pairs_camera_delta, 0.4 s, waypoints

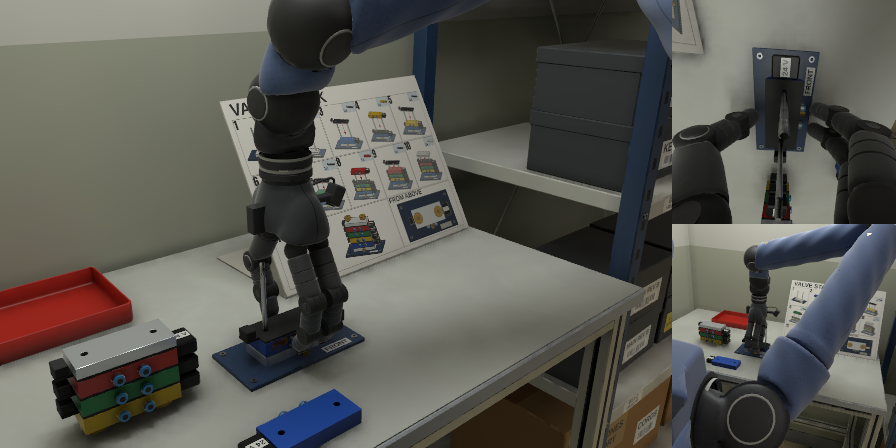R -56 113 764, 0 93 36, 63 28 -72, 66, tips 0 -45 176, 15 43 178, -15 43 178. Base. Camera 427, 0 -93 -36

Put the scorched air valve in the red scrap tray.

position x=+1 y=+6 z=+2 rotation rx=+0.1 ry=-0.1 rz=+0.1 grip=-1 thumb thumb_x=+0 thumb_y=+2 thumb_z=+0 index index_x=+0 index_y=-2 index_z=+0 middle middle_x=+0 middle_y=-2 middle_z=+0 | base forward=+0 left=+0 turn_left=+0.0
